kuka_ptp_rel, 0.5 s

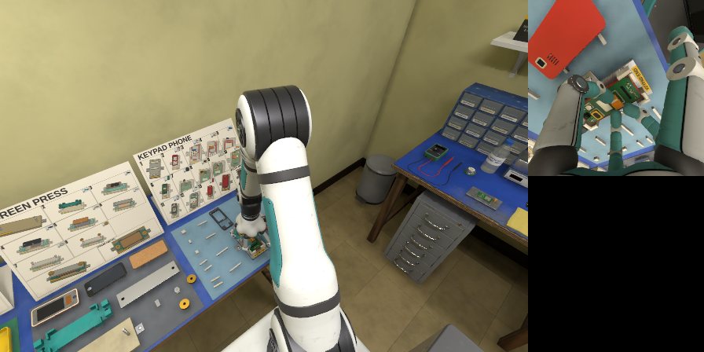R joints 20 33 124 3 23 -115, 459 -140 31, 1 2 -100, -3 100 2, 21, tips 0 -19 133, 101 -33 138, 11 15 133, -11 15 133, -107 -35 134. Torso joints 740. Base. Camera 9 136 850, 58 -43 -69, -60 -80 0

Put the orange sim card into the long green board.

PTP_REL {A1 0.01, A2 0.40, A3 0.00, A4 0.06, A5 -0.40, A6 -0.08}
GRIP(6.8)
